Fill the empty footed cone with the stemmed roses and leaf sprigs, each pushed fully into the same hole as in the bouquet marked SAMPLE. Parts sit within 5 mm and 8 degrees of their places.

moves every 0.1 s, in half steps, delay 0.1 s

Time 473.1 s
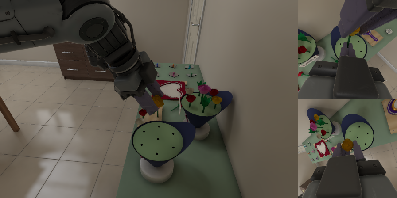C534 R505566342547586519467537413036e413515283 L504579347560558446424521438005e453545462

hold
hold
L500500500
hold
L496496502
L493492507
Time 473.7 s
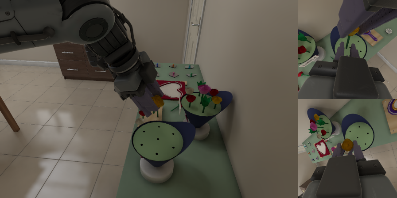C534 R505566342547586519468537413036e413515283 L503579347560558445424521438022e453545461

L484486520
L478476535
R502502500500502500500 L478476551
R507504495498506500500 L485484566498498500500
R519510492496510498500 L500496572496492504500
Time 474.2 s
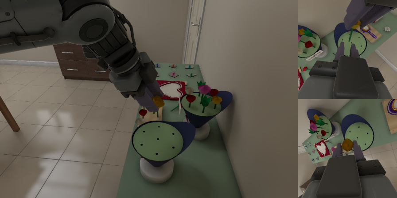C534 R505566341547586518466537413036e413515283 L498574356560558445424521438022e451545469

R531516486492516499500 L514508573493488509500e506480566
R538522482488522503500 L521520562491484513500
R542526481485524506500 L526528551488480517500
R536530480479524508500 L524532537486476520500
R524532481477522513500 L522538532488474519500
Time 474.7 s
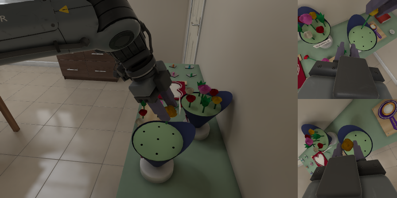C534 R514572337546589500450526417036e420516289 L503579373561561449433506426022e451540485

R514530484478518515500 L523540526488476521500
R507528489479514512500 L522542520489476523500
R503522494483512510500 L524546515489476523500
R498516496489508507500 L521548508491478523500
R498508498494504505500 L521548504493478525500
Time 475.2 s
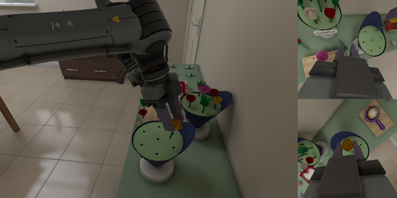C534 R517580334535591478437505423036e433517301 L509591379558568456453485413022e448540486

L520546500493478527500e497510474
R500500500498500500500 L518548496495478527500e496512468
L517548494497478527500e491514459
L515548492499480528500
L515546490501480528500
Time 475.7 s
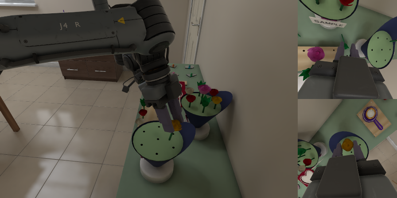C534 R517580334533591475436503423036e435517303 L514604378548580464478472407022e446543477

L513546488501480528500
L511544487503480530500
L511544487505482530500
L510542485507482527500
L507540487509482525500
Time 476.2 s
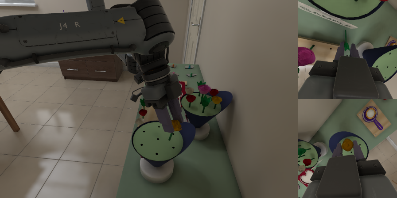C534 R517580334534591475436503423036e435517303 L518617375530592474504472404022e444546459

L505536487509484523500
L503528490508488519500
L503516494505492511500
L502508498503494506500
L500504500
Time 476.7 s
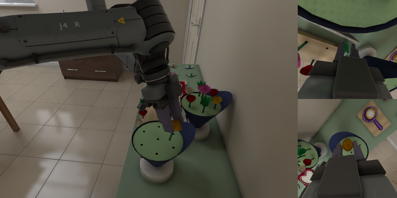C534 R517580334534591475436503423036e435517303 L519624372516597483519480404022e449546444

hold
hold
R502500498498500496500
R502502498493500495500
R504504496489500491500
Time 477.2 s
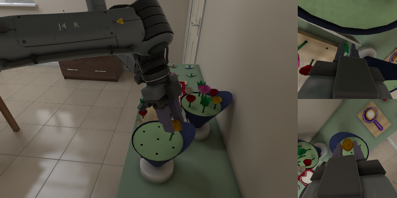C534 R517580333535590474436503423036e435517303 L519625372516597484520481404022e449546443

R506506495486500487500
R503504494487500489500
R504502498491500491500
R504500500
hold
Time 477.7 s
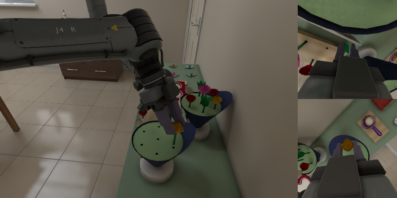C534 R518582332543583465436501423036e434516301 L519625372516597484520481404022e449546443

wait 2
R500502500
R500506500498500500500
R500510500498500498500
R500512502
R498516500
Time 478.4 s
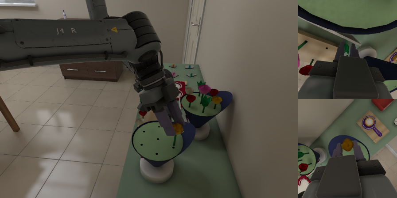C534 R518583332543583464436500423036e434516300 L519625372516597484520481404022e449546443

R498522500
R500526500
R500526498e510490497
R500524500e510490499
R500520500e504496502
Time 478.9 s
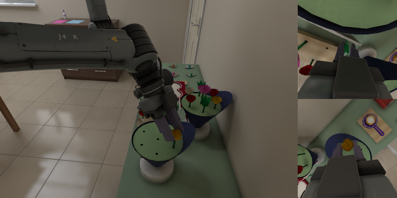C534 R518589332543583464436500423036e435514300 L519625372516597484520481404022e449546443

R500516502e500500502
R500508500498498500511
hold
R498502500500500500500
hold
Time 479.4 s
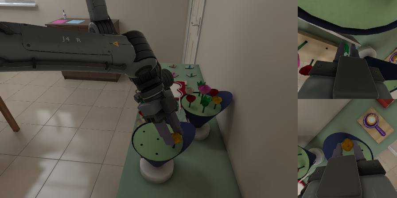C534 R518592332544582464436500423036e436514300 L519625372516597484520481404022e450546443

hold
hold
hold
hold
R500494500 L500506500
R498484500 L502514500
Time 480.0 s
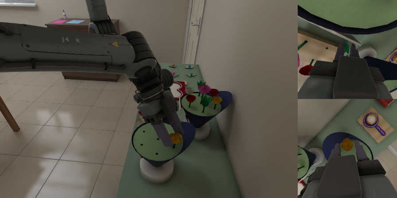C534 R518592332544582464436500423047e435514300 L519625372516597484520481404022e449546443

R492472501500498500500 L504524498
R486464500500496500500 L506532495502500500500
R476462487500490502500 L506534495
R465464476498482502500 L505532493500500500497
R451478461498476502500e458468430 L503528494
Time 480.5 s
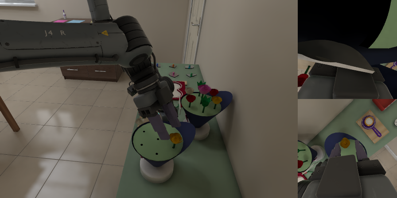C534 R514583331545583467441500419047e431515296 L520633372516598485520482404022e453545441

R440494453498470504500e446450416 L502520496
R436506447498468504500e434442413 L502514498500500500497
R432516449500468502500 L502508500
R432526451500468500500 L500504500500500500497
R430532454502466500500
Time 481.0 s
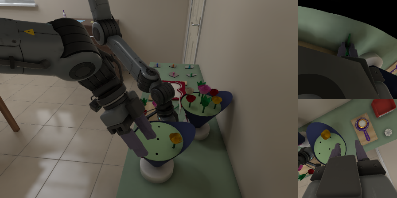C534 R497584318551583479466497406047e415502275 L521637371516597484520481404013e455545438

R430538456502466500500 L500500500500500500497
R433542459502468498500
R440540467504472496500e437476479 L500500502500500500497
R448536470504476496500e450484488
R465526478502482498500
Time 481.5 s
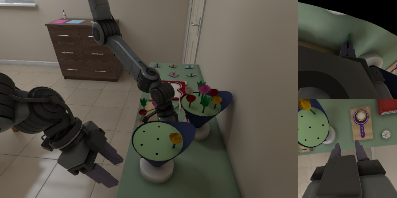C534 R479594307556583497495499400047e394493265 L521637370516597484520481404005e455545438

R477518489502490500500
R491508495 L500494502
R498502498500498500500 L498486504
L497476506
L495468507
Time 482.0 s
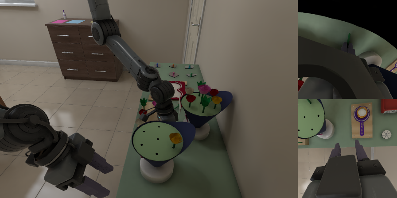C534 R475597304557582501502500400047e389492264 L521635371516597484520481404006e454545439

L493464509502500500500
L493464509
R500500500 L494472503
L498482500
L500492500
